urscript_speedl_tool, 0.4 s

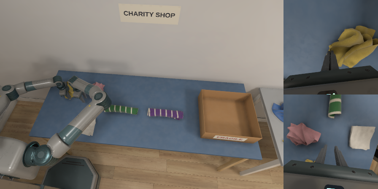R -517 1298 768, 0 100 0, -19 0 -98, 32. L -712 1412 861, 0 100 0, -16 0 99, 2. Base. Camera 2245, -1 85 53, 100 2 0

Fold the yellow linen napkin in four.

speedl(in_tool([0.000, 0.000, 0.000, 0.00, 0.00, 0.00]), a=5) # right
rq_move(192) # right
speedl(in_tool([0.010, 0.001, -0.102, -0.01, -0.01, 0.02]), a=5) # left
rq_move(249) # left
set_base([0.000, 0.000, 0.000])
